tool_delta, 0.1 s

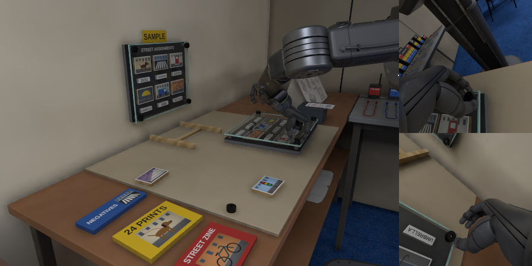R 260 293 1278, 0 100 -1, -78 0 63, 26, tips 12 20 104, 20 58 105, 5 59 105, -8 34 55, -18 33 50. L 310 334 893, 0 100 0, -100 0 -3, 16, tips 18 -25 104, 21 -53 105, 5 -54 105, -8 -34 49, -18 -33 44. Base. Camera 394, -1 32 95, 100 2 0

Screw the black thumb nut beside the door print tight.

R500500500t500500500i500500500m500500500r500500500l500500500 L500499497500500447503t499501500i500498500m500498500r500500500l500500500 B500500500
